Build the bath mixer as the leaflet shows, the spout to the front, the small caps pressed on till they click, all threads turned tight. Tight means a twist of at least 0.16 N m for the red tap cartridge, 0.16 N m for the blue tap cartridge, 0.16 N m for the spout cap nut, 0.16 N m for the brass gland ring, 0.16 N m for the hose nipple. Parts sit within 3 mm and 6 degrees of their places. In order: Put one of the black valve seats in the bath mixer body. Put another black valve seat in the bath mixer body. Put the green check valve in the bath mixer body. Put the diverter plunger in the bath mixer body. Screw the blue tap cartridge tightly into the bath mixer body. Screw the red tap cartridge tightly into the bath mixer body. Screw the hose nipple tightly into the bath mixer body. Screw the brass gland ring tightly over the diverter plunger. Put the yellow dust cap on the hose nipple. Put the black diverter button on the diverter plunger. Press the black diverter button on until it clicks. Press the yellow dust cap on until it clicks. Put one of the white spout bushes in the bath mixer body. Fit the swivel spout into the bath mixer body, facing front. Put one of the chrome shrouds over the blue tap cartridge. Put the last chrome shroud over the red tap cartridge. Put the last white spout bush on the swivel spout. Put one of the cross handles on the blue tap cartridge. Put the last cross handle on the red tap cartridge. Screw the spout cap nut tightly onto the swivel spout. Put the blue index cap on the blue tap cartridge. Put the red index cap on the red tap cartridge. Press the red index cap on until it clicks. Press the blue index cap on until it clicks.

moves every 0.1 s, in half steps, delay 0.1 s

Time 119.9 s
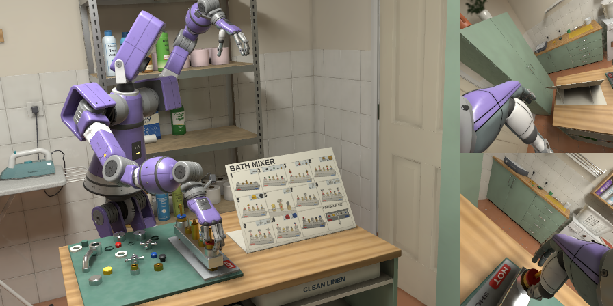C515 R482653581500600500551500414045t510513624i524573625m506574625r490540566e406611641 L500526752500600500416500554096t515512623i521394624m504394625r487393622e449513823

R463502520t503504499
R455500492t499501500
R448502480t498499500m500495499e456508482
R454502479m500494499
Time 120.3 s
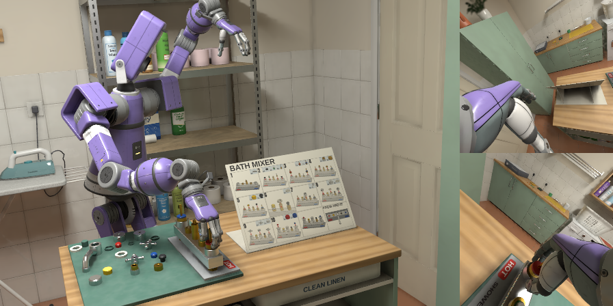C515 R477653586501600500551499414041t517522624i524577625m507578626r490540566e399617642 L501526752500600500415500553096t515512623i521394624m504394625r487393622e449513823

R488500458i498492500m500498500
R524500440i499492499
R540500473i500498500
R539500518i500501500
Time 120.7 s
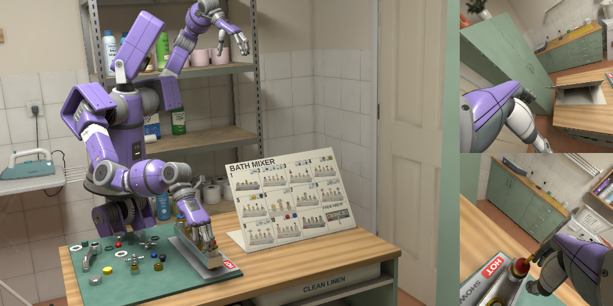C515 R474653577500600500551500414037t515520624i523572625m506573625r490540566e399613639 L501526752500600500416500554096t515512623i521394624m504394625r487393622e449514823

R539498530
R543498528
R523498537t508505500
R490498544t508509500
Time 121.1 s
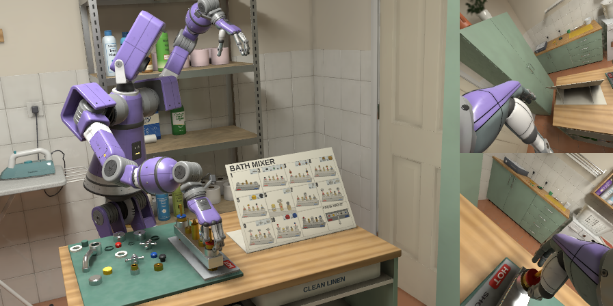C515 R482653581500600500551500414045t509513624i523573625m506573625r490540566e406611641 L500526752500600500416500554096t515512623i521394624m504394625r487393622e449514823

R464502522
R461498491t500501500
R483494480t498499500
R506488482m499495499
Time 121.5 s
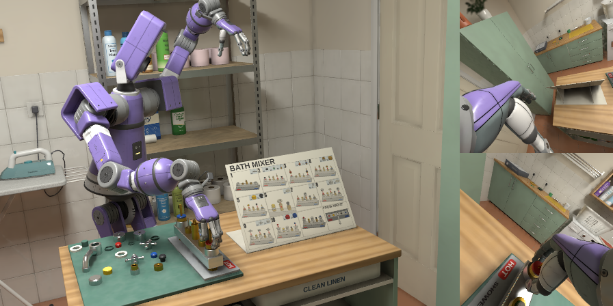C515 R478653586501600500551499414040t517522624i524576626m507577626r490540566e399617641 L501526752500600500415500553096t515512623i521394624m504394625r487393622e449514823

R514490492i500497500
hold
Rm500501500
hold
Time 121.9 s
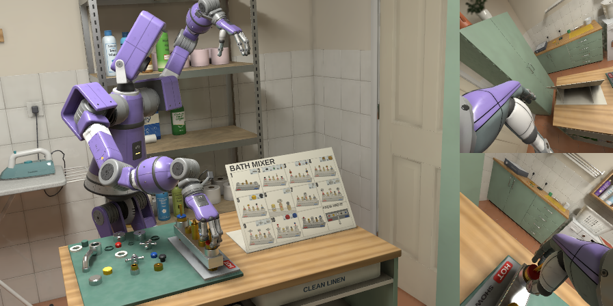C515 R479651584500600500551500414037t515521624i524573626m506573625r490540566e401614641 L501526752500600500416500554096t515512623i521394624m504394625r487393622e449514823

hold
hold
R502506485
R507512472
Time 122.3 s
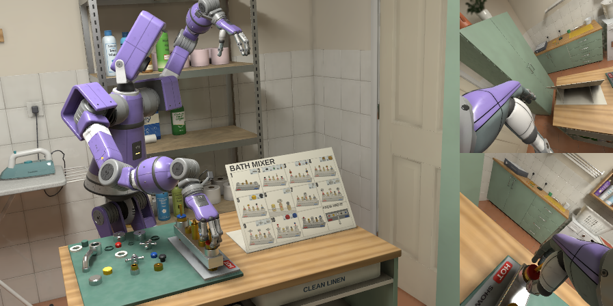C515 R479651583500600500551500414038t515520624i524573626m506574625r490540566e401614641 L501526752500600500416500554096t515512623i521394624m504394625r487393622e449514823

R524508485
R535504507
R517502532t503509500
R485500544t504512500
